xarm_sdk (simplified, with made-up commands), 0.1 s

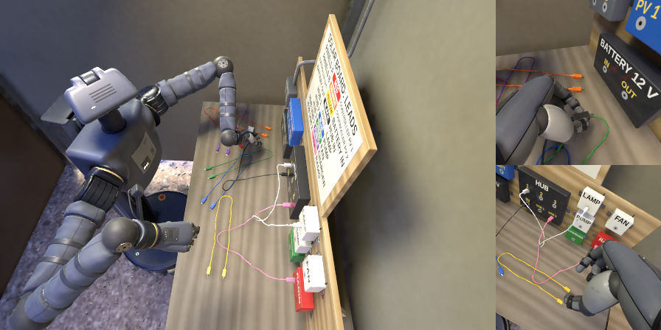R 387 -285 362, -7 25 -97, 96 26 0, 24, tips 15 20 125, 15 74 125, 6 43 74, -10 40 66, -22 39 59. L 518 309 98, 63 9 -77, 14 -99 1, 0, tips 17 -37 124, 16 -59 125, 7 -45 63, -10 -43 56, -22 -42 51. Base. Camera 586 -518 1116, -7 56 -83, 98 20 5
right.set_servo_cartesian([387.1, -285.4, 361.9, 179.9, -15.2, 105.3])
right.set_gripper_position(210)
right.move_thumb(14.9, 20.0, 124.6)
right.move_index(14.7, 74.2, 125.2)
right.move_middle(6.0, 43.3, 74.1)
right.move_ring(-9.7, 40.0, 65.8)
right.move_little(-21.7, 39.5, 59.1)
left.set_servo_cartesian([518.3, 309.2, 97.6, 179.6, -39.3, 8.5])
left.set_gripper_position(3)
left.move_thumb(16.7, -36.6, 123.7)
left.move_index(15.7, -58.9, 125.1)
left.move_middle(6.8, -45.0, 62.8)
left.move_ring(-10.5, -43.1, 56.0)
left.move_little(-21.9, -42.2, 50.9)
base.move(0.0, 0.0, 0.0)

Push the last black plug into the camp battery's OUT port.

right.set_servo_cartesian([387.2, -285.5, 361.8, 180.0, -15.2, 105.2])
right.move_thumb(14.8, 20.1, 124.6)
right.move_index(14.4, 73.9, 125.2)
right.move_middle(5.7, 43.8, 74.0)
right.move_ring(-9.7, 40.0, 65.6)
right.move_little(-21.2, 39.5, 58.6)
left.set_servo_cartesian([548.7, 345.0, 74.1, 180.1, -39.7, 13.8])
left.set_gripper_position(0)
left.move_thumb(19.4, -64.1, 111.1)
left.move_index(21.5, -29.5, 110.6)
left.move_middle(6.8, -44.5, 63.2)
left.move_ring(-10.3, -43.0, 55.8)
left.move_little(-21.2, -41.3, 51.1)
